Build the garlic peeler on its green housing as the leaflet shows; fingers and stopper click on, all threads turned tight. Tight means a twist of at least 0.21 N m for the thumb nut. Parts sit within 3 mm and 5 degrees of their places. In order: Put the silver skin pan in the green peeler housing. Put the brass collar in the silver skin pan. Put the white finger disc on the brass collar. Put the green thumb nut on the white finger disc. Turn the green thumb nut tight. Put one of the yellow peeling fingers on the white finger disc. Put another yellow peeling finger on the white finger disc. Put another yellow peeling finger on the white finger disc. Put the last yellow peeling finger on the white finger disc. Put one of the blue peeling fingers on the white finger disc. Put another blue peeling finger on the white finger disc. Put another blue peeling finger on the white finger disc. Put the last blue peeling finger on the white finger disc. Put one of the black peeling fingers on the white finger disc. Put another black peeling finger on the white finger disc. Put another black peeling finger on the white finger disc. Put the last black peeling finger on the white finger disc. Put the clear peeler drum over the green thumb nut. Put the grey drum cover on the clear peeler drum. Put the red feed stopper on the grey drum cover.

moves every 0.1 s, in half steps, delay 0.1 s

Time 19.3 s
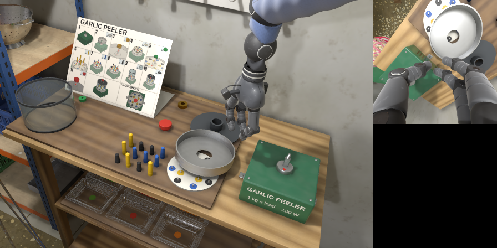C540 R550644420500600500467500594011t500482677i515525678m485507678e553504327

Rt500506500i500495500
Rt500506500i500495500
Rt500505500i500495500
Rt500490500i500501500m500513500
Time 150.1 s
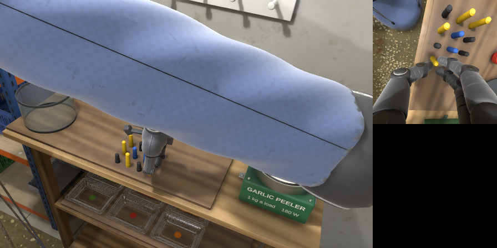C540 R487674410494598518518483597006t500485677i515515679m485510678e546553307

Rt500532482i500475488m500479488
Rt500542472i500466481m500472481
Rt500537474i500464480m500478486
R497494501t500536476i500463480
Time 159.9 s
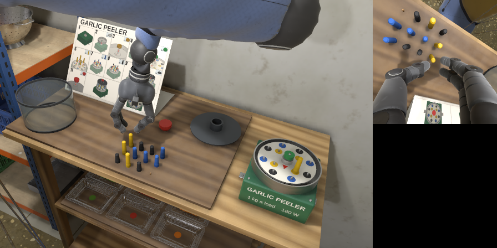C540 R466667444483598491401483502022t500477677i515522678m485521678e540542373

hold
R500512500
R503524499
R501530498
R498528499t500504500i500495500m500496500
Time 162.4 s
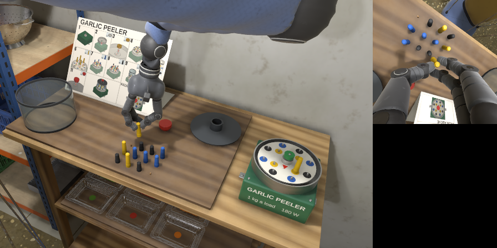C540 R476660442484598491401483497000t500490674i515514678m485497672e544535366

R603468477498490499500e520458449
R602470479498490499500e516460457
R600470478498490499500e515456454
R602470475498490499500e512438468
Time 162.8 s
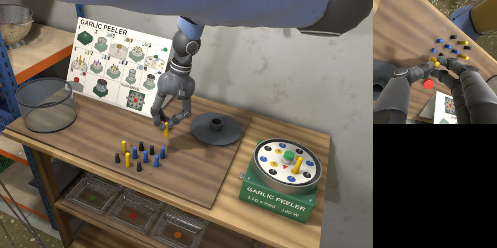C540 R499654437484598490402483489000t500490674i515514678m485497672e549526354

R602468475499490497500e510436473
R601468477501492498500t500533479i500463479e509454466
R601470477500492500500
R603468476498490499500
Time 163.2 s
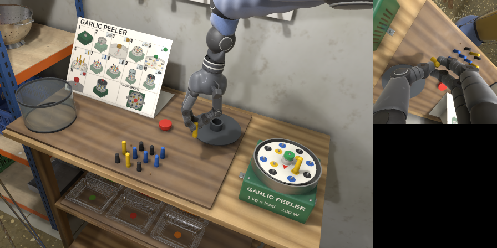C540 R522648431485598488403483483000t500490674i515514678m485497672e551514346

R602468475499490497500
R601468477499490497500
R599470476499490497500
R598470477501490498500e500474491
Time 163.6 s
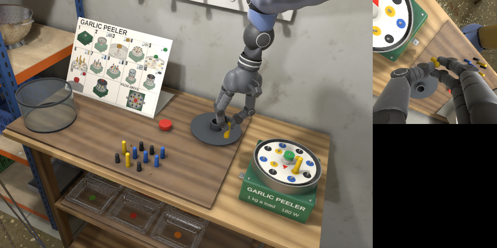C540 R545642425486598487405483476000t500490674i515514678m485497672e552509340

R601468477501490498500
R602468475499490497500
R602468475498490499500
R602470475498492499500
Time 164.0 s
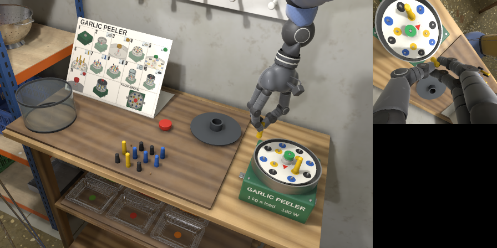C540 R568636420487598487407483468000t500490674i515514678m485497672e552503337

R598472477499492497500t500533480i500462478
R583488481499490497500
R562506485499490497500
R533520493
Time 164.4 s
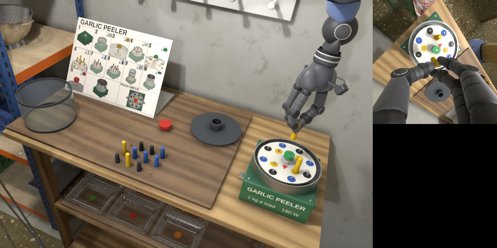C540 R589631415487598485409482462000t500490674i515514678m485497672e552502340

R510522498e500514518
R498512499499498497500
hold
R495496502501500498500
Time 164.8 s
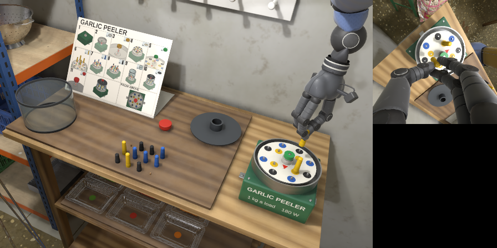C540 R594636414488598485410483460000t500490674i515514678m485497672e552503343

hold
R496498500
hold
hold
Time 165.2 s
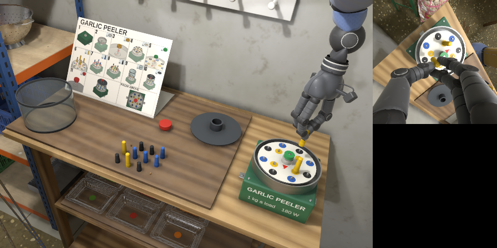C540 R594636414489598485410483460000t500490674i515514678m485497672e552503342

hold
R503510495497500501500
R508526489494500503500
R505538491t500532480i500461477
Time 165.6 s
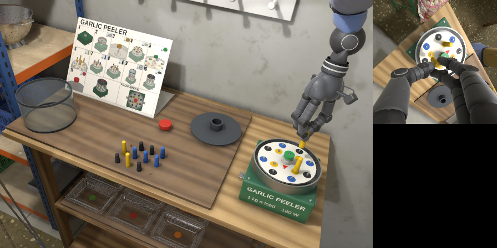C540 R595638413488598484410482460000t500490674i515514678m485497672e552504343

R502538496
R499528497
R494518499
hold
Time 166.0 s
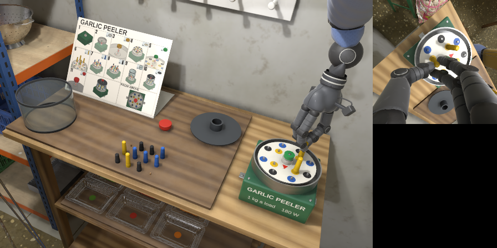C540 R596646412487597482410481460000t500490674i515514678m485497672e551510347

R496498500
hold
hold
R497512501
R496524503
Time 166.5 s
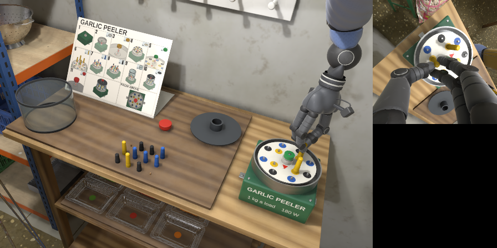C540 R596646412487598482410481460000t500490674i515514678m485497672e551510347

R495518502
Rt500535477i500465482
hold
hold
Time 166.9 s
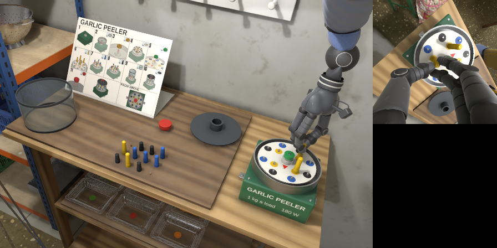C540 R596648413487598482410481460000t500490674i515514677m485497672e551512349

R496506498
R496500498
R496494500
R496488500
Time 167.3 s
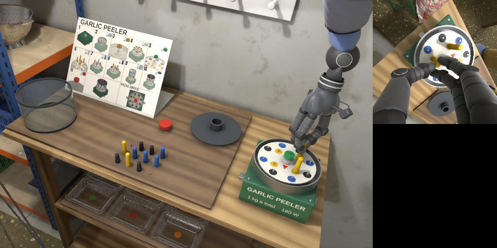C540 R596648413487597482410481460000t500491673i515515678m485497672e551512349

R496488500
hold
hold
R496492500t500519490i500481492m500490495
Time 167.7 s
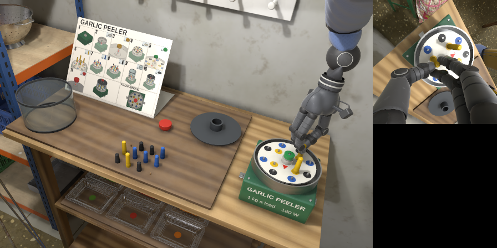C540 R596648413487598482410481460000t500490673i515514678m485497672e551511348

Rt500501500i500499500m500499500
Rt500499500i500501500m500501500
Rt500498499i500503499m500502499
Rt500497499i500503499m500504499
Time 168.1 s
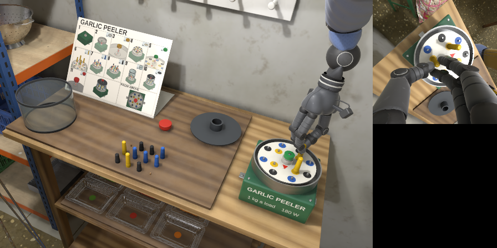C540 R596647413487598482410481460000t500488675i515516679m485498673e551511348

Rt500493500i500506499m500514502
R498480499t500493502i500506500m500518504
R491462500t500494502i500503500m500517505
R463456505t500496502m500511503
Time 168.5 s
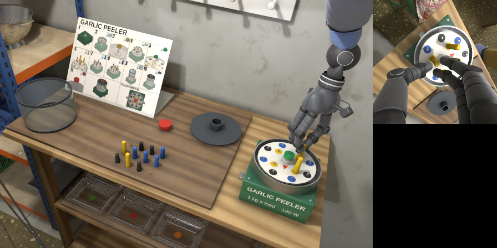C540 R596646413487598482410481460011t500482674i515521678m485509674e551510347

R432464509500498500500t500497501i500499500m500506502e503478481
R408484512m500504501e502490483
R394504516500498500500e502504488
R389516518e503510495
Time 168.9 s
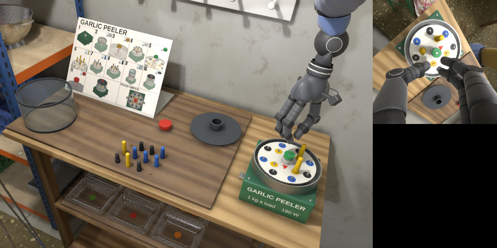C540 R583639415488598482411482459020t500478676i515522678m485520677e552505342

R389516518500498500500
R389518518
R390518516501498503500
R390514516
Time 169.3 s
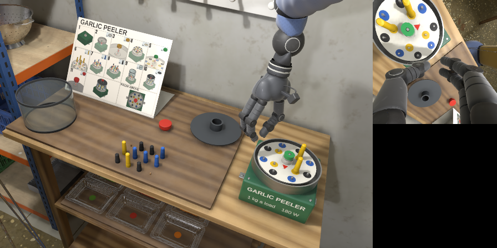C540 R560644418489598482411483458021t500478676i515522678m485521678e552506340

R390514516502498501500e499516515
R390514516e498514521
R389514518
R390516516501498503500
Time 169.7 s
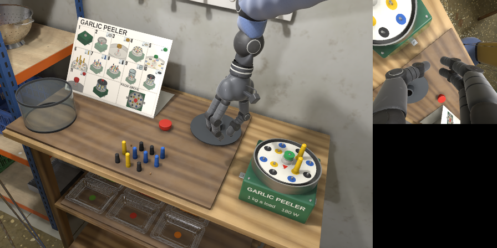C540 R536647422490598483412483456021t500478676i515522678m485521678e552509343

R390516516
R390516516500498500500
R389516518500498500500e489524551
R389516518e487526550
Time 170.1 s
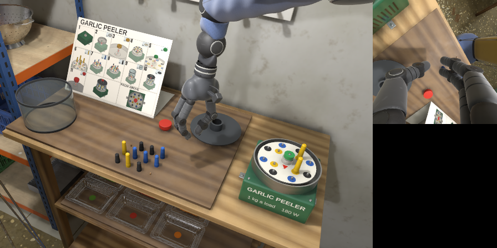C540 R513651426490598483412483455021t500478676i515522678m485521678e550515351

R389516518502498501500e485530549
R391516517e484530552
R390518516502498501500e480530559
R390516516
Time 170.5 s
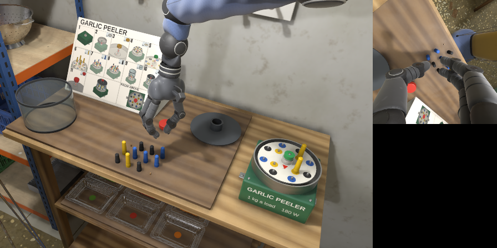C540 R489656430490598484413484454021t500478676i515522678m485521678e547520364

R394516516
R405526513499498502500
R424532512
R456534506502498501500
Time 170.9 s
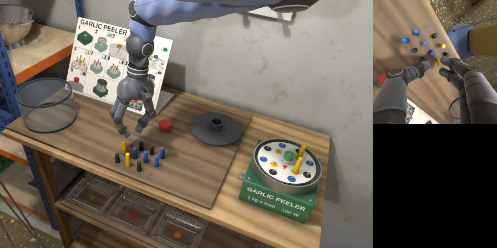C540 R467660433490598484414483453021t500478676i515522678m485521678e541528378

R483528502
R496516500
hold
hold
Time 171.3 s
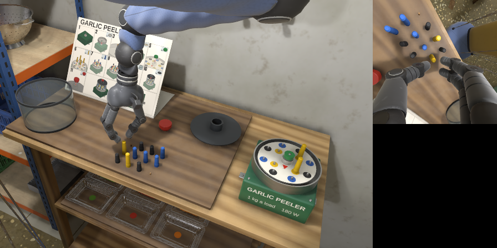C540 R461667434490598484414483452021t500478676i515522678m485521678e538534382

hold
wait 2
R498498499
hold
hold
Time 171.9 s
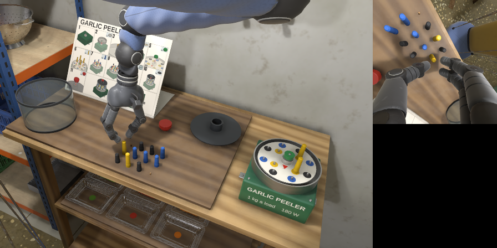C540 R461667434490598484414483452021t500478676i515522678m485521678e539534381

R496500498
hold
R498498499
hold
hold
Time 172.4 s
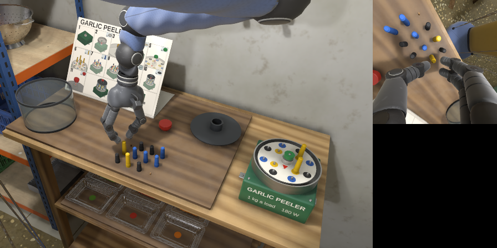C540 R461667434490598484414483452021t500478676i515522678m485521678e539534381

R497512501
R497524501
R497530501e495514504
R499526502t500503500i500496500m500497500e496512503
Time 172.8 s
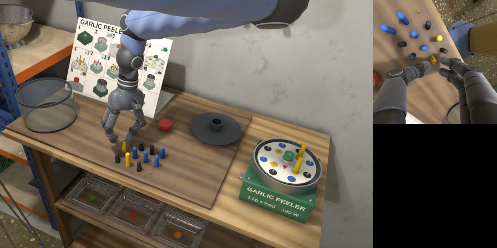C540 R461670434489598484414483452021t500478676i515522678m485521678e538536381

R499516502t500504500i500495500m500496500
R498506499t500504500
Rt500504500i500495500m500496500
Rt500504500i500495500m500496500
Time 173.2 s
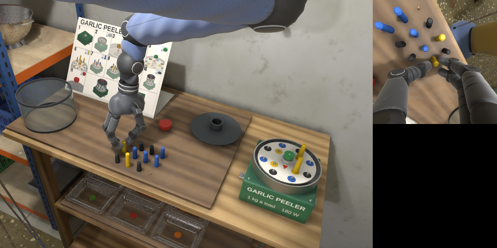C540 R462674434490598484414483452014t500481676i515517678m485518678e537538382

R496498500t500504500i500495500m500496500
Rt500504500i500495500m500496500
Rt500499500i500500499m500496500
Ri500500499m500496500
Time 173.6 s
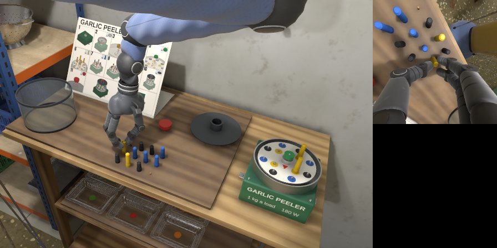C540 R461674434490598484414483452006t500485677i515514679m485513678e537538382

Rm500496500
Rm500496500
Rt500501500m500501500
Rt500516493i500488495m500490495
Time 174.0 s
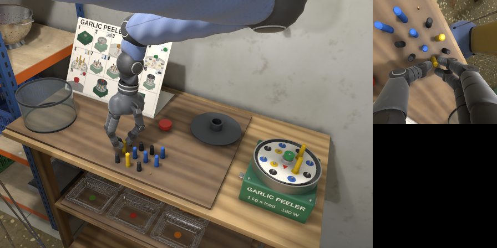C540 R461674434490598484414483452006t500483676i515514678m485509678e537538382

R498496499t500531483i500476489m500478488
R498480499t500539474i500467482m500470482
R500460500t500535477m500478487
R517438498498498499500i500465481
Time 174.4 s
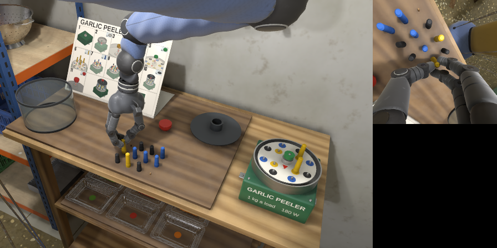C540 R462671434490598484414483452000t500490674i515514677m485498672e538537382

R539424496498494499500
R566430492500492500500
R588446488500494500500t500533479e531440442
R601458485500494500500
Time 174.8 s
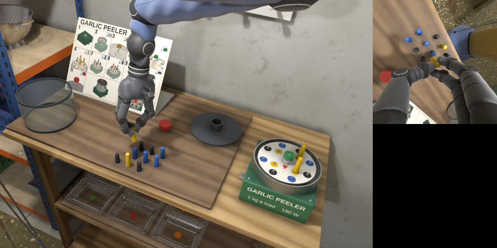C540 R473657433491598484416484448000t500490674i515514677m485498672e542526376

R604464487498494499500
R606468488498494499500
R604470487498494499500
R605470486501494498500
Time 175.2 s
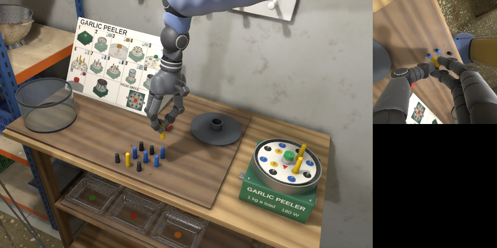C540 R496650430491598483418483445000t500490674i515514677m485498672e548516362

R602470486501494498500e515466451
R602468486498494499500i500464480e509468462
R604468487498494499500e507470465
R605470486499494497500e507472465
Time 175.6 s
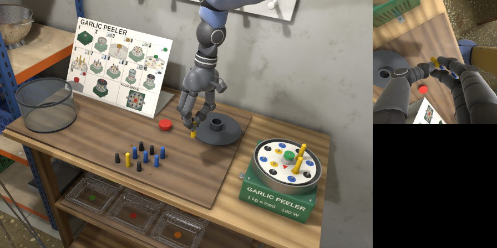C540 R519644427491598483421483441000t500490674i515514677m485498672e551509351

R607468487501494498500
R604470487501494498500
R603470485499494497500
R602468486499492497500
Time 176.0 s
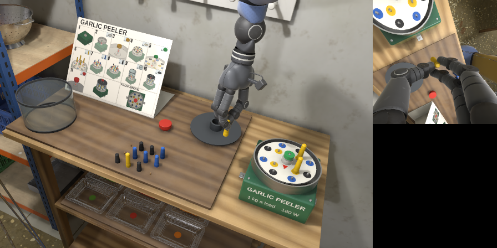C540 R543638424492598483424483437000t500490674i515514677m485498672e552503343

R604468487499494497500
R604468487499494497500e498480499
R601472485501494498500e497482505
R585490489501494498500
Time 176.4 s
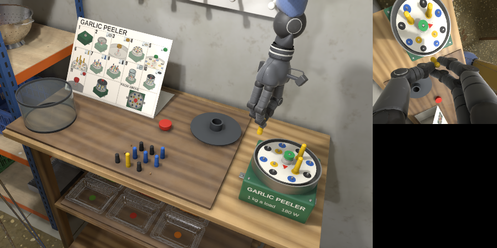C540 R566632420493598482427483434000t500490674i515514677m485498672e552499341

R566506492499494497500
R537520495
R510522498
R497514501t500532480i500463479
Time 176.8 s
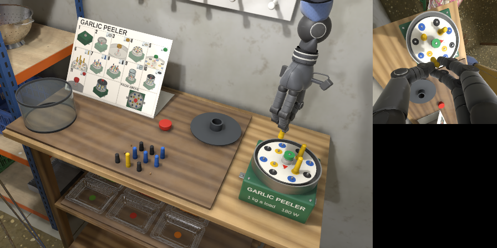C540 R579634419494598482429483432000t500490674i515514677m485498672e551499343

hold
hold
hold
hold
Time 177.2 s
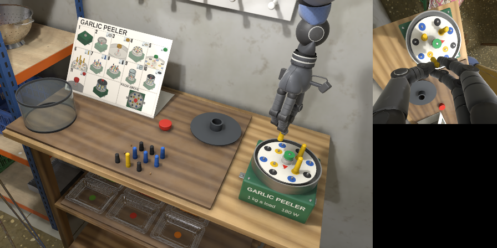C540 R579636419495598482429483432000t500490674i515514677m485497672e552500343

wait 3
R496496500
R495494502
hold
hold
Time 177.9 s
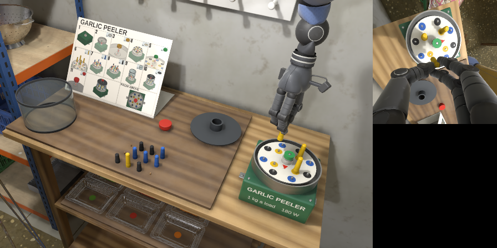C540 R579636419495598482429484432000t500490674i515514677m485497672e552500343

hold
R504512500496500503500t500532481i500463478
R511528501493500505500
R508538502
R502538501497500501500
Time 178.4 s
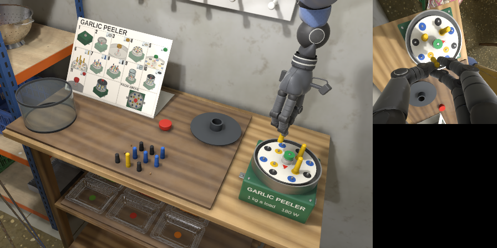C540 R580639419492598479429480432000t500490674i515514677m485497672e551503348

R499528497
R497516496
R496504498
hold
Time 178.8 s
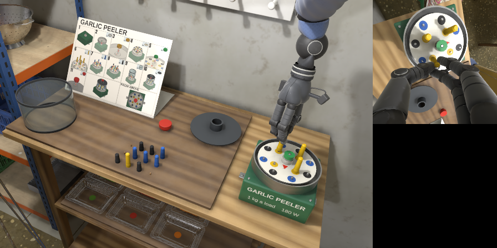C540 R581646419492597478430479432000t500490674i515514677m485497672e551507350

Ri500462478
hold
hold
R496512500
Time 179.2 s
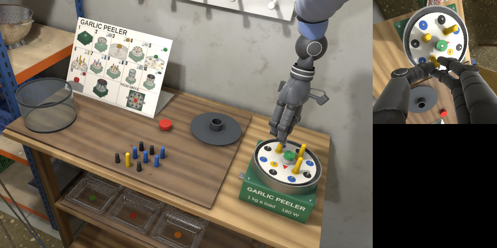C540 R581646419492597478430479432000t500490674i515514677m485497672e551507350

R494524499
R494518499
Rt500535477i500466483
hold
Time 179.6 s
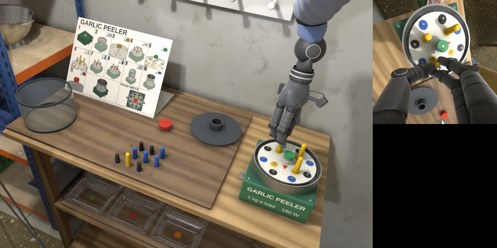C540 R581648419492597478429479432000t500490674i515514677m485497672e551509351

hold
R492506498
R492500498
R492494498
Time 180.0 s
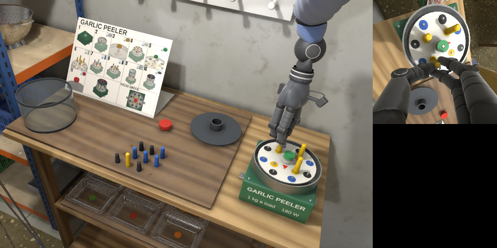C540 R581648419492597478429479432000t500491673i515514677m485497672e550509351

R491490500
R491490500
hold
R493490501
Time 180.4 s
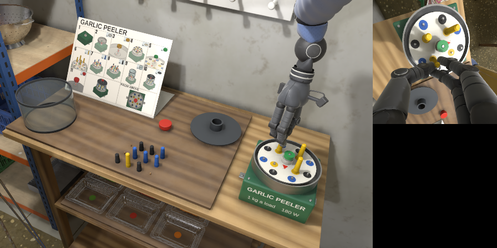C540 R581647419492597478430479432000t500490674i515514678m485497672e551508350

hold
Rt500528484i500474488m500486492
R493492501t500510496i500491497m500495498
R493494501t500499500i500501500m500501500
Rt500498500i500502500m500502500
Rt500498499i500503499m500503499
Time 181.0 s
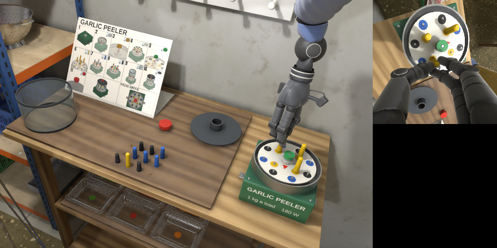C540 R581647419492597478430479432000t500488675i515516678m485498673e551508350

Rt500497499i500503499m500504500
R498496499t500494501i500506500m500516504
R498482499t500493502i500506500m500518505
R492466498500498500500t500494502i500503500m500516504
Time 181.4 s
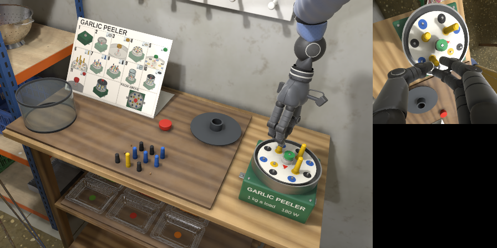C540 R581647419492597478430479432008t500483675i515520678m485507674e551508350

R466460500500488500500t500496501m500510502e500474496
R438468501501478498500i500499500e500472491
R413488501501476498500m500503501e501484489
R399506498500478500500t500499500
